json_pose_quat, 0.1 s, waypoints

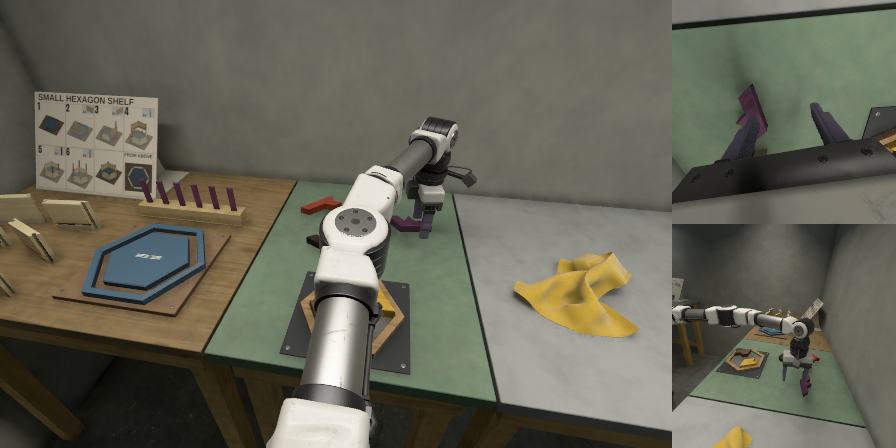R 830 -383 59, 0 0 -100, -96 26 0, 71. Base. Camera 255 -21 530, 78 -20 -59, -25 -97 0
{"arm": {"position": [0.830, -0.383, 0.059], "rotation": [0.001, -0.606, 0.795, 0.001], "gripper": 0.071}, "base": [0.000, 0.000, 0.000]}

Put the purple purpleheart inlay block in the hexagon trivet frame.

{"arm": {"position": [0.828, -0.383, 0.060]}, "base": [0.044, -0.003, 0.000]}
